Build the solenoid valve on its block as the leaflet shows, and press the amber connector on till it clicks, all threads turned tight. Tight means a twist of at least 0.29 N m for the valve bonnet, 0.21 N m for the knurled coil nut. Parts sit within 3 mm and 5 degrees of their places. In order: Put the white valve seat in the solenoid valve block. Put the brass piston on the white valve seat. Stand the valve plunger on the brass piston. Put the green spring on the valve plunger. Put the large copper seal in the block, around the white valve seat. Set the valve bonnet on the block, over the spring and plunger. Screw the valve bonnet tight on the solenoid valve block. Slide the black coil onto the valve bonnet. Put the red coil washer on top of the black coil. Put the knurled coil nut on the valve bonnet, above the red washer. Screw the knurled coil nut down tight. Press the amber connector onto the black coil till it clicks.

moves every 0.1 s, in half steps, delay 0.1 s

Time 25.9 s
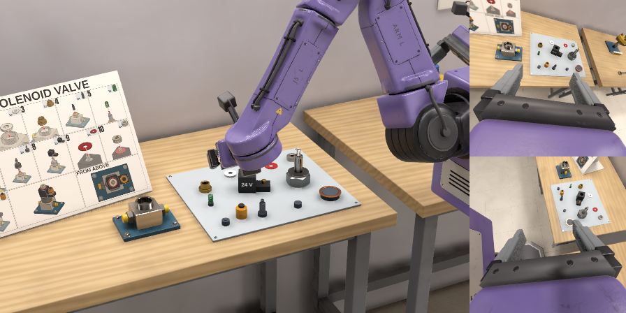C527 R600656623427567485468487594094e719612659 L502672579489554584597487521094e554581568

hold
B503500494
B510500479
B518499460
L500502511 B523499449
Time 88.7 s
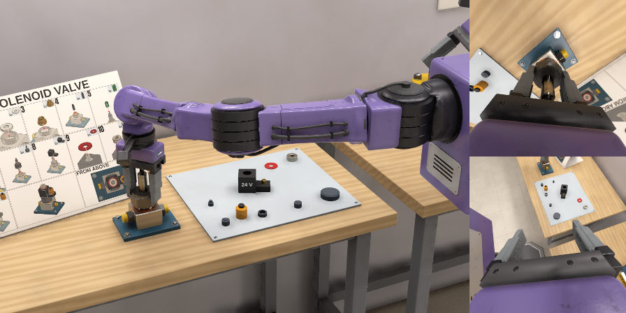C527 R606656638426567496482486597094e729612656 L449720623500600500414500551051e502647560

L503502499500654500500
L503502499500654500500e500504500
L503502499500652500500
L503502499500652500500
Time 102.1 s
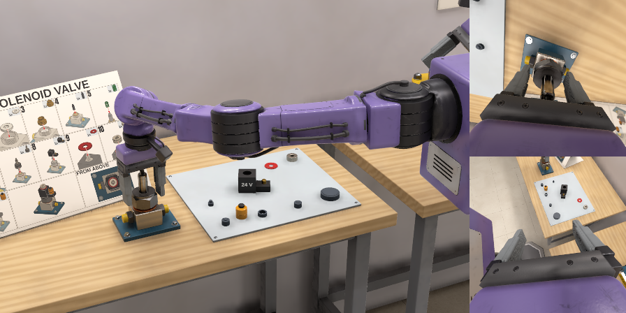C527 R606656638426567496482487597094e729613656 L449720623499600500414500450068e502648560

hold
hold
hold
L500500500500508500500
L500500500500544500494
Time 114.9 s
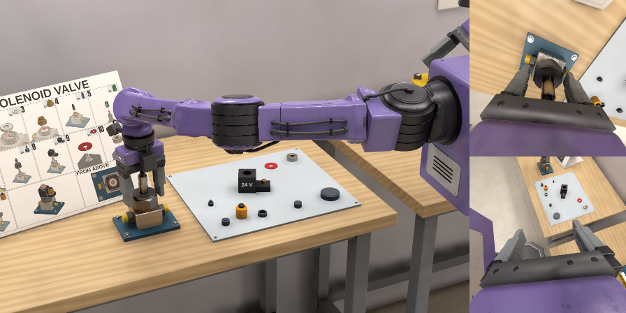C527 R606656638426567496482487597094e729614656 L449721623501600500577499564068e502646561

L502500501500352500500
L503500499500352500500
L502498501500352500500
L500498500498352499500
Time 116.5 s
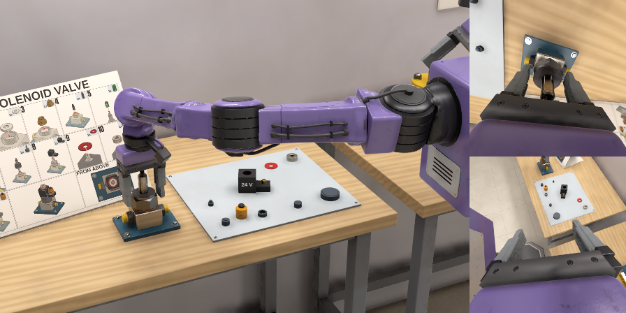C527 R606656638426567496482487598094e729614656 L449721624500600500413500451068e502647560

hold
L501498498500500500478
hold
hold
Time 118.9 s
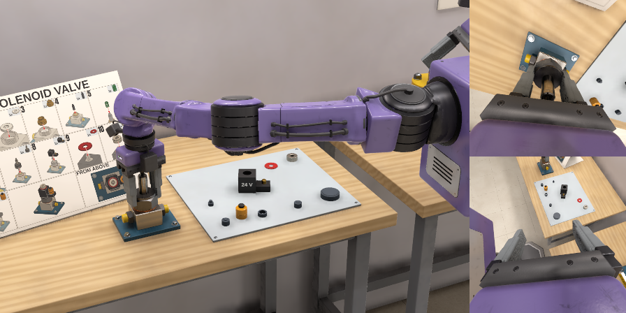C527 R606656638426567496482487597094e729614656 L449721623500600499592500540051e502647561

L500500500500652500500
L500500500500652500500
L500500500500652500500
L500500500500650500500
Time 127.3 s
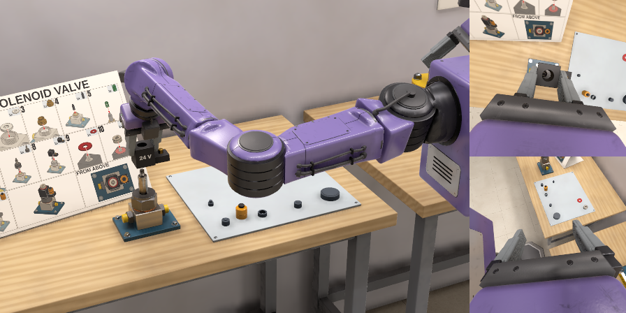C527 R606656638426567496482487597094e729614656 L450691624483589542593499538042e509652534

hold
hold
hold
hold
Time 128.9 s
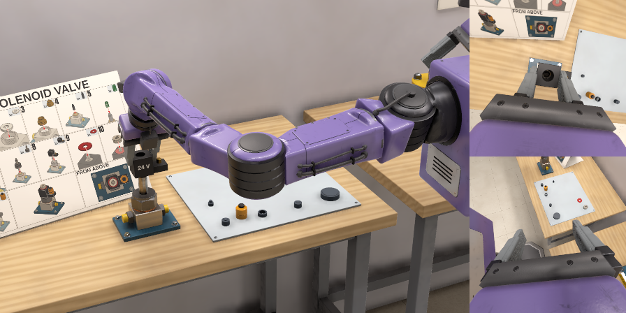C527 R606656638426567496482487597094e729614656 L449696624483589542592500538042e509653534

L503510499
L503512499
L501514498
L502520501
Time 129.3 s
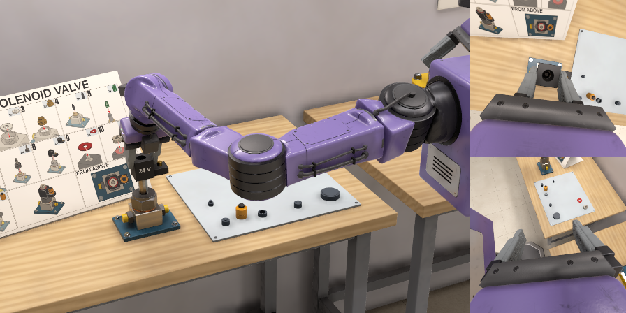C527 R606656638426567496482487597094e729614656 L449698624482589543592500539042e509653533

L503528499
L503532499
L503536499
L503534499
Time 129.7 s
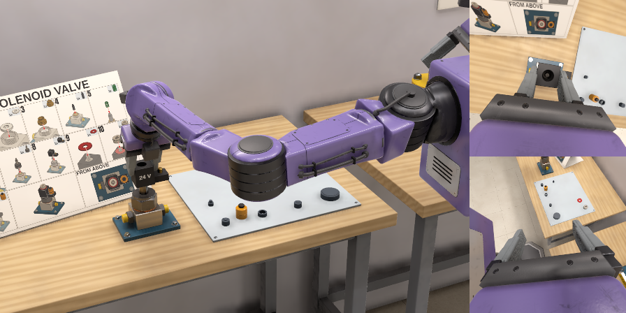C527 R606656638426567496482487597094e729614656 L449702624482589543592500539042e509654533

L503530499
L502522501
L503516499
L502508501
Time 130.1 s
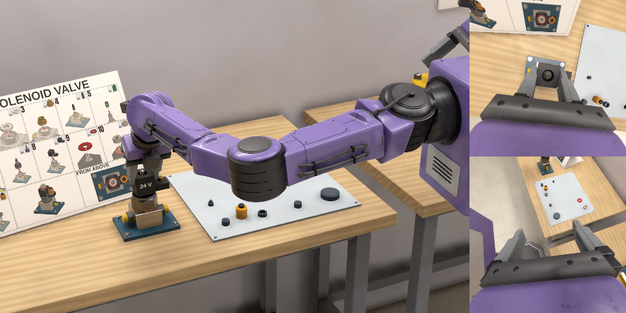C527 R606656638426567496482487597094e729614656 L449708624482589543592500539042e509654533

hold
hold
hold
L503500499500500500510
L503500499500500500508
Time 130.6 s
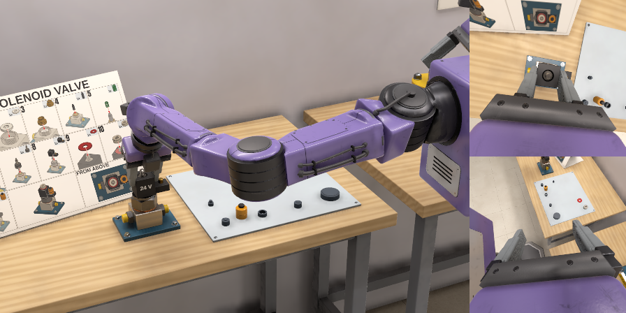C527 R606656638426567496482487597094e729614656 L449708624482589543592500539042e509654533

hold
L500500500
L500490500
L498472499
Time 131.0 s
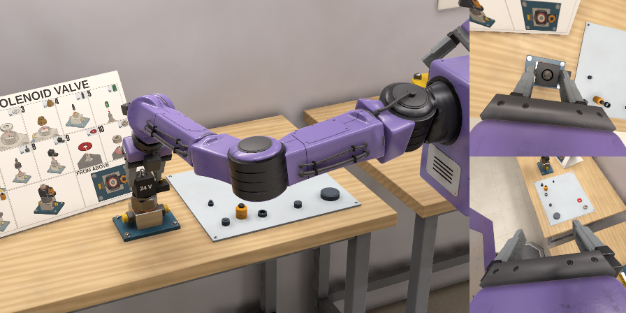C527 R606656638426567496482487597094e729614656 L450708624482589543592500539050e509654533

L505454504
L513444511498500499500
L530446527494498498500
L552458547491498496500
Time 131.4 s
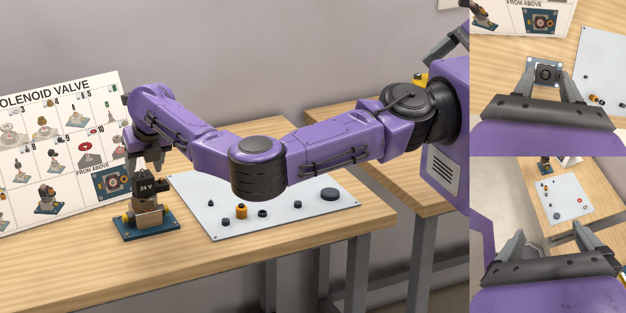C527 R606656638426567496482486597094e729614656 L451701625482589542592500539050e509653534

L574478568487496495500
L592496584485496494500
L602514590481496493500
L606526592482496491500
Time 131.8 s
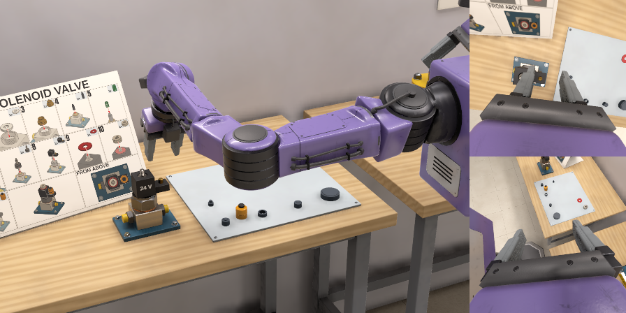C527 R606656638426567496482486597094e729614656 L462698635484592536591500541050e507651538

L607534592480496490500
L606540592482496491500
L606542592480496490500
L605546589480496490500
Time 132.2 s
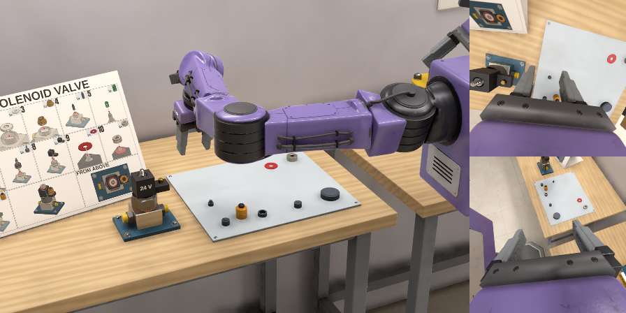C527 R606656638426567496482486597094e729614656 L480704651488596524590500543050e502645556

L605546589480496490500e497484621
L603548588482496491500
L605548589482496491500
L605550589482496491500
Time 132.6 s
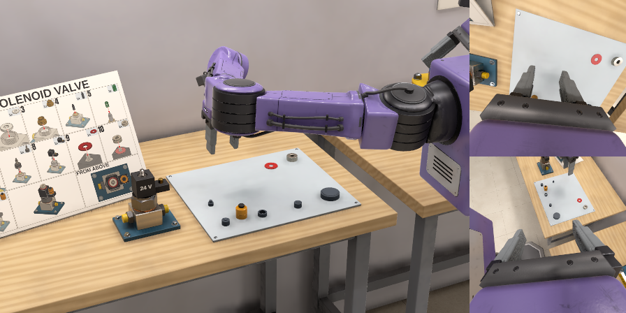C527 R606656638426567496482486597094e729614656 L494711664492599515589500545050e502643570

L603548588482496491500
L600546585482496491500
L591544579486496492500
L581542571490498494500
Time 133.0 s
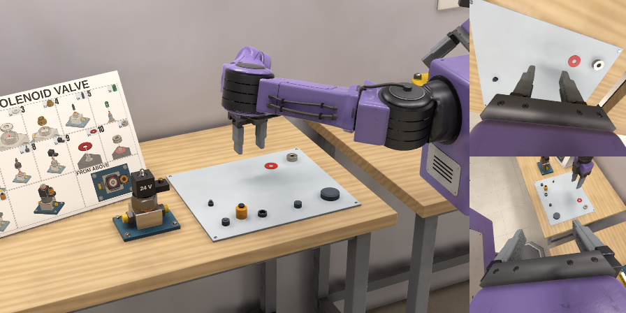C527 R606656638426567496482486598094e729614656 L510719678497600504588500547050e507643591

L567540559493498495500
L549540543
L532538528
L517532516
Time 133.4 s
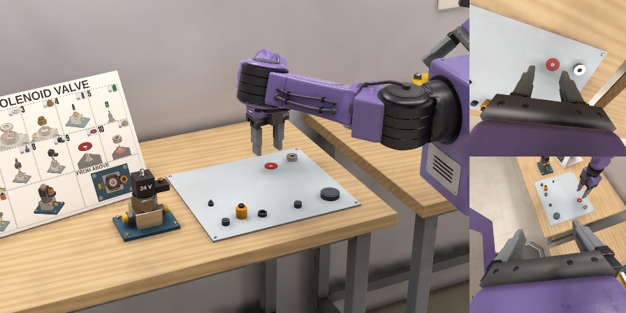C527 R606656638426567496482486598094e729614656 L521725687500600500588500548050e514646606

L508524507
hold
hold
hold
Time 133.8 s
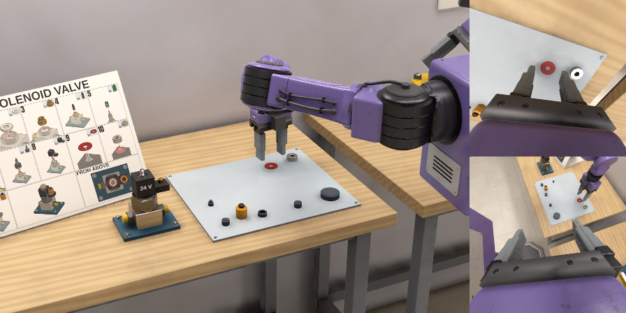C527 R606656638426567496482487597094e729614656 L522729688500600500588500548050e516649608

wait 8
L498500499
hold
hold
L500514500
L501528498
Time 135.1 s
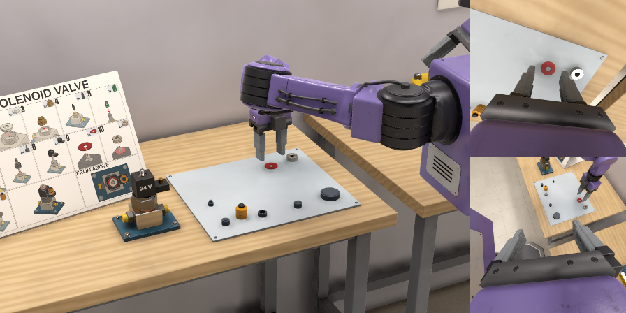C527 R606656638426567496482487597094e729614656 L522729688500600500588500548050e516649608

L503536499
L500536500
L500530500
L500522500
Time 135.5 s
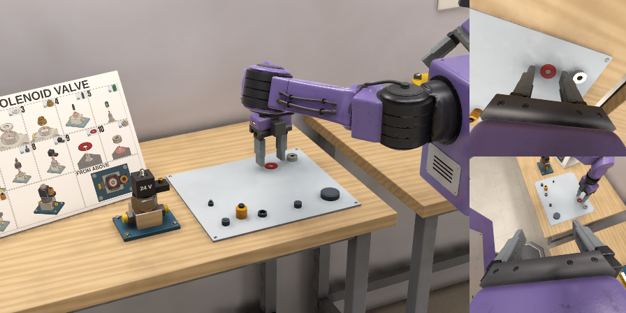C527 R606656638426567496482487598094e729614656 L522734688500600500588500548050e516651609

hold
hold
hold
L500502500500500500481
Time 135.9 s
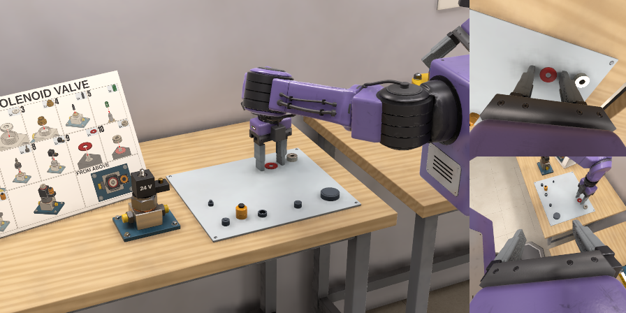C527 R606656638426567496482486597094e729614656 L522736688500600500588500548050e517652609

hold
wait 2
L500500500
L501486498
L496468494
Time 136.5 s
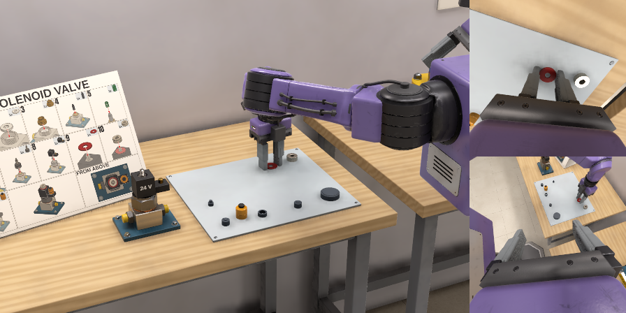C527 R606656638426567496482487597094e729614656 L522736688500600500588500548033e517652609

L478452480500498500500
L457444461500496500500
L432442438500492500500
L413440422498488499500
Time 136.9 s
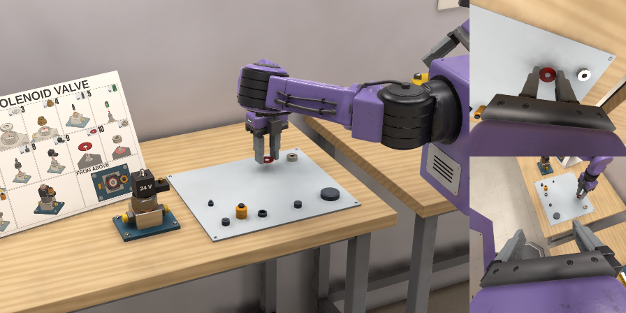C527 R606656638426567496482487598094e729614656 L518729685500600500587500549033e514649606

L399438413498484499500
L394436408498482499500
L395436407500482500500
L396436405500482500500
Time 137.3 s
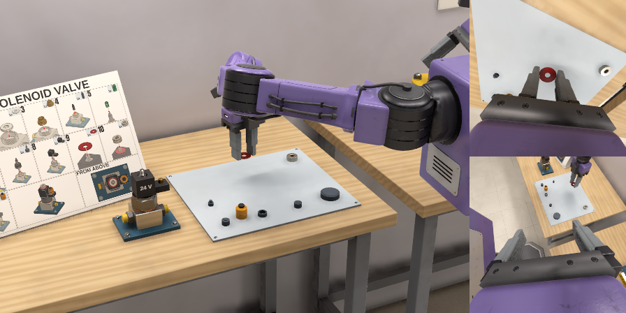C527 R606656638426567496482487597094e729614656 L503720671500600500583500556033e507644592

L396436405500482500500
L394438404498482499500
L393438406498482499500
L393440406498482499500
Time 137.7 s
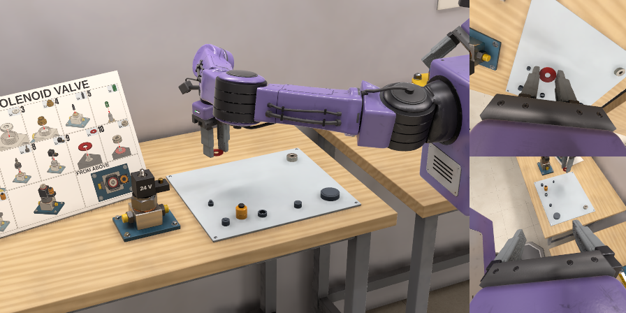C527 R606656638426567496482487597094e729614656 L484708655500600501576499565033e502641573

L391442405498482499500
L392444403498480499500
L392450403500482500500
L393458406499482502500
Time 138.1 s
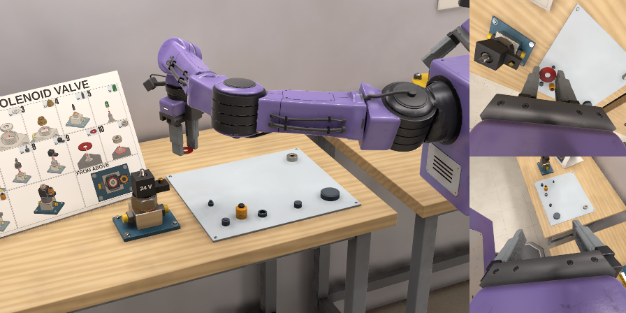C527 R606656638426567496482487597094e729614656 L470700642501600500570499571033e502641565

L401472413499486502500
L413486422497488501500
L430504438
L448520453
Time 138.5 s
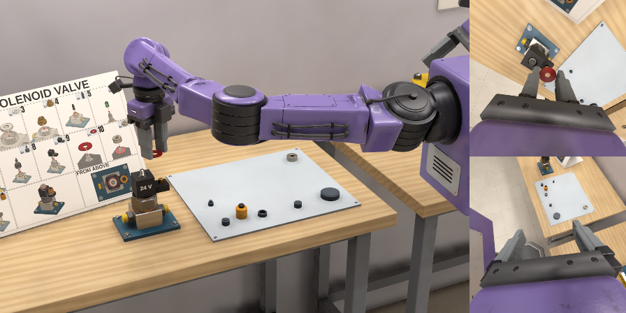C527 R606656638426567496482487597094e729614656 L455696628500600500564499577033e502642559

L468528472
L484528485
hold
L499510497
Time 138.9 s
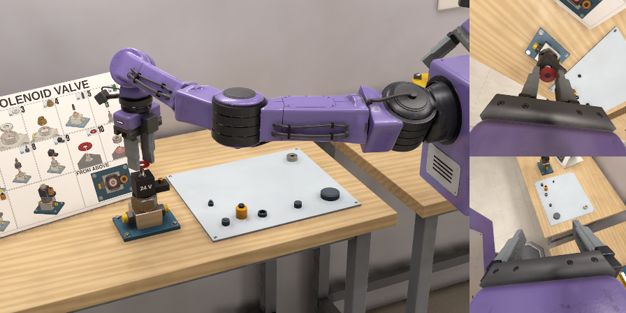C527 R606656638426567496482487597094e729614656 L449700624500600500563500577033e502643559

hold
hold
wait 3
L501504503
L501508503
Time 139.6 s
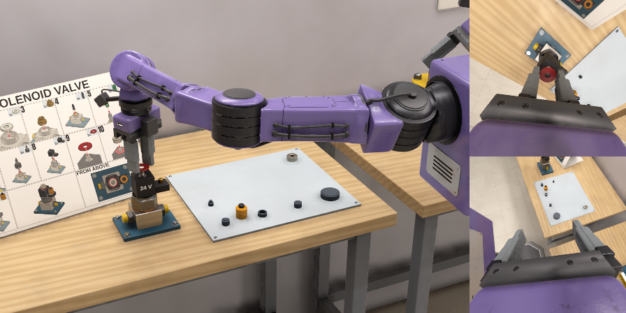C527 R606656638426567496482487597094e729614656 L449701623500600500563500577033e502643558

L501512503
L499512502
L500514500
L500514500
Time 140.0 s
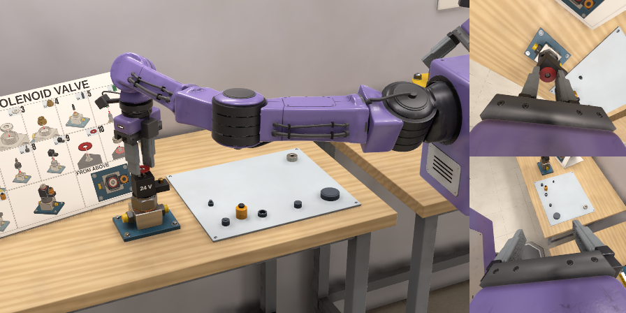C527 R606656638426567496482487597094e729614656 L449702624500600499563500577033e502643559

L500516500
L500514500
L500510500
hold
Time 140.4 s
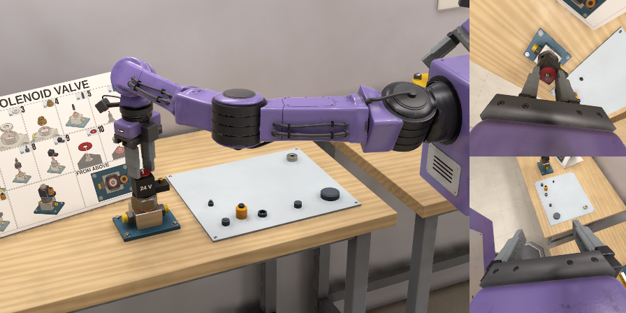C527 R606656638426567496482487597094e729614656 L449705624500600499563500577033e502643559

hold
hold
L502500501500500500511
hold
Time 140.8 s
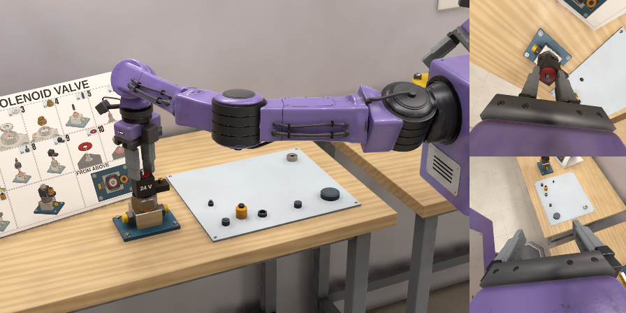C527 R606656638426567496482487597094e729614656 L449706624500600500563500577033e502643559

L500496500
L502482501
L503466503502498501500
L516456513504498501500
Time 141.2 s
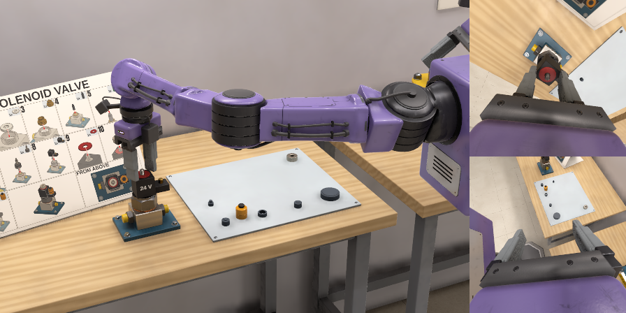C527 R606656638426567496482487597094e729614656 L449705624500600499563500577044e502643559

L532454528507496505500
L557462553513492511500
L576474573521488517500
L594492589528486522500
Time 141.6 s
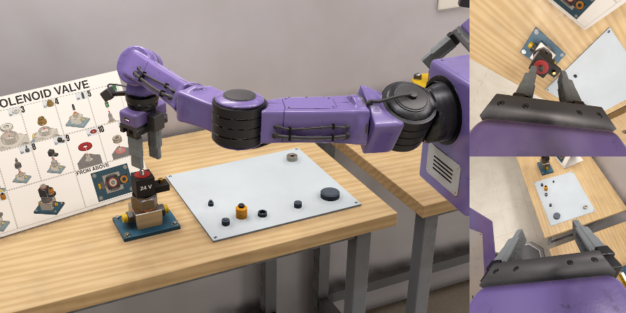C527 R606656638426567496482487597094e729614656 L453698627498600503562499579044e502643557

L602504596532484521500
L605514598531482519500
L605522598530482516500
L606530596525480512500
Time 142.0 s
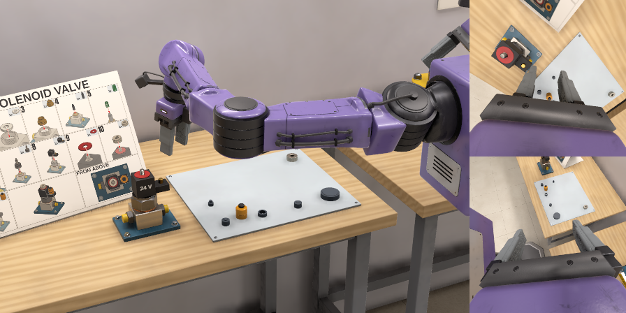C527 R606656638426567496482487597094e729614656 L468698642485597517555494583044e503645553

L608534597520482508500e492492546
L609538595516482504500e493492566
L609540593512482498500e496490585
L610542591505482493500
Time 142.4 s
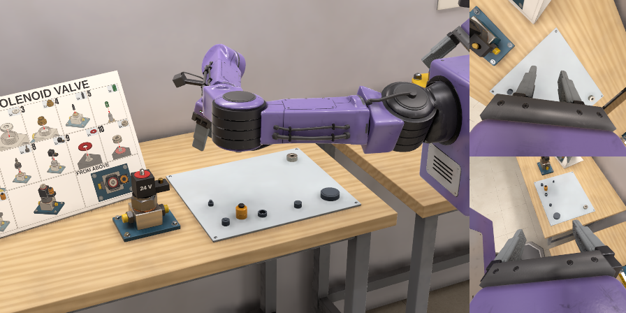C527 R606656638426567496482486597094e729614656 L486703659476593527546487588044e502643562

L611544589498482488500
L610544585491482484500
L611546583487482480500
L611546583484482476500
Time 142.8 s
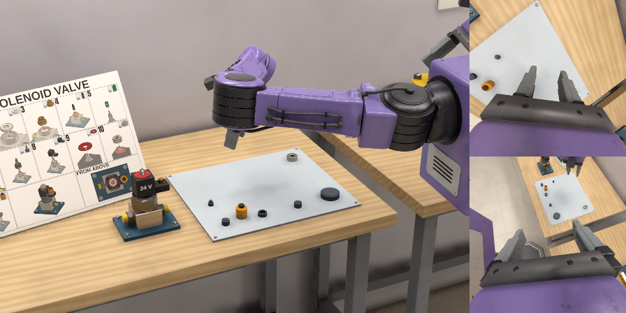C527 R606656638426567496482486597094e729614656 L501709671478595524537485591044e503641576

L612546581478482474500
L611544579476482473500
L608540575474484474500
L596538568478486478500
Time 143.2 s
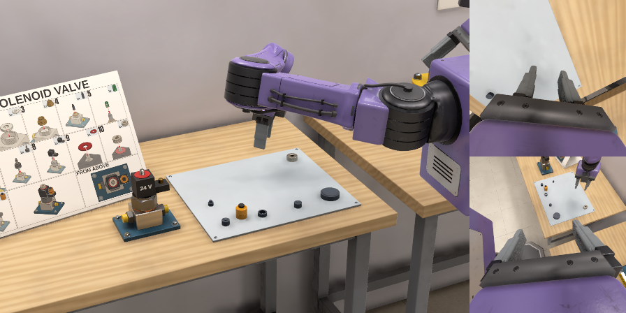C527 R606656638426567496482486597094e729614656 L519717684489599512526491596044e509642597

L582536559483490483500
L563536547491494490500
L547538534
L529534520499498497500
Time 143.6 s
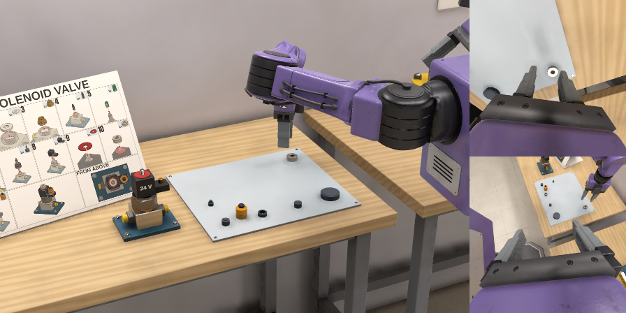C527 R606656638426567496482486598094e729614656 L532723694499600501519499598044e520646613

L513528510
hold
L499510502
L500504500
